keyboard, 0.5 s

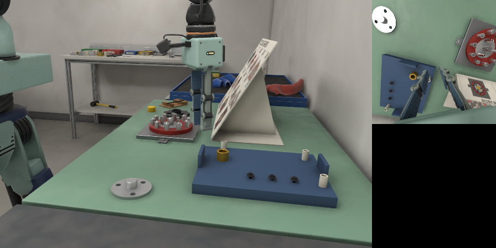R 41 195 701, 4 100 2, -35 -1 94, 36. Base. Camera 1137, 1 29 96, 100 -2 0

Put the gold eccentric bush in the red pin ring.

> d34 f15 s68 k1 e2 j3
